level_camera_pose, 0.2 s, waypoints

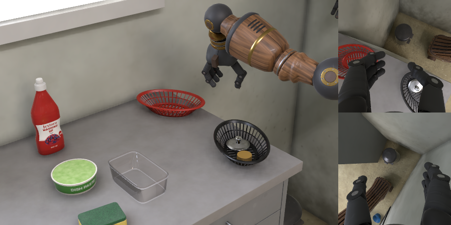R 633 498 1715, -38 92 -10, 35 24 91, 126, tips 0 -75 145, 23 74 147, 0 74 147, -23 74 147. L 153 561 1264, 14 93 35, 84 7 -53, 52, tips 0 40 145, 23 -30 147, 0 -30 147, -23 -30 147. Camera 702, -1 47 88, 100 3 0
R658624679462592490535524591126t500500500i500500500m500500500r500500500 L538640566514593535584507447052t500500500i500500500m500500500r500500500

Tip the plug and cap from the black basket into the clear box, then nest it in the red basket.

L536642556519590540568517429037t500488500i500503500m500503500r500503500
